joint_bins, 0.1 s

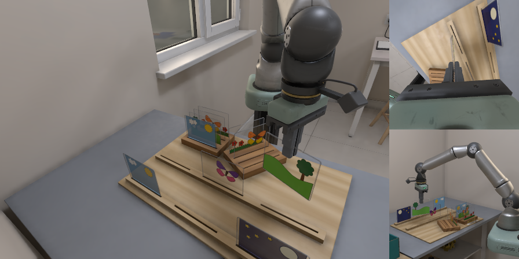R joints 9 36 18 82 -12 63 -38, 627 34 193, 1 0 -100, 76 -65 1, 2. Torso joints 528. Base. Camera 1019 -26 493, -79 -29 -54, -29 95 -9

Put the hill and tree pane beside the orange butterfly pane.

125 122 120 137 134 125 157 1 128 128 128 128
